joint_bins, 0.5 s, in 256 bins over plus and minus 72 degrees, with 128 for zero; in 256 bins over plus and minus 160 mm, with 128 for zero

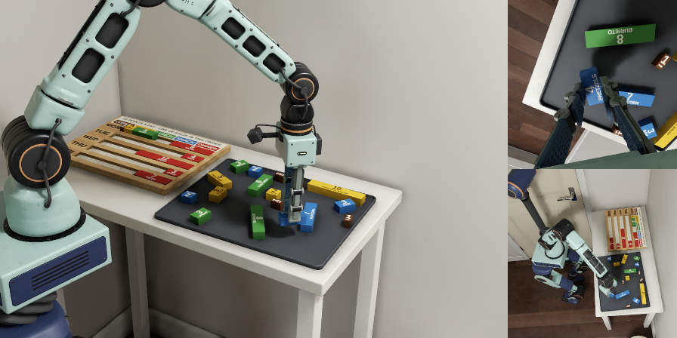R joints 22 31 -10 102 7 48 -1, 462 -241 78, 0 1 -100, 56 83 1, 25. Torso joints 303. Base. Camera -548 -1069 845, 65 60 -46, 69 -73 1

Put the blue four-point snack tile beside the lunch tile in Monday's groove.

114 122 142 136 118 125 108 26 128 128 128 128
